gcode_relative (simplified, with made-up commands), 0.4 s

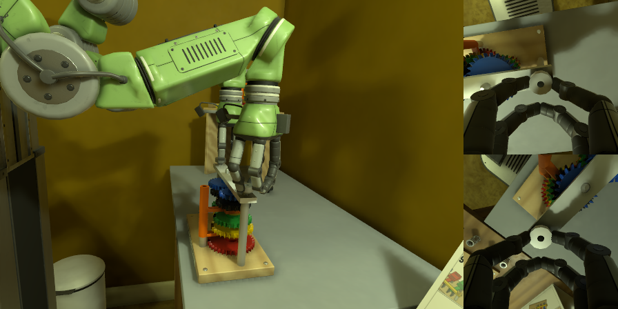R 346 -179 184, 0 0 -100, 78 63 0, 20, tips 19 -18 145, 18 19 145, -18 4 140, -18 -4 140. L 373 62 183, 0 0 -100, 25 97 0, 20, tips 18 18 145, 18 -19 145, -18 -4 140, -18 4 140. Base. Camera 146 -605 335, 33 92 -20, 94 -33 5

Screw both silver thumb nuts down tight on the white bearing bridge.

T1 G91 G1 X-14.3 Y-2.2 Z-0.1 A-0.1 B0.1 C-50.0 S5.4
T2 G91 G1 X-9.8 Y-10.9 Z-0.1 A-0.1 B0.0 C-48.0 S5.6
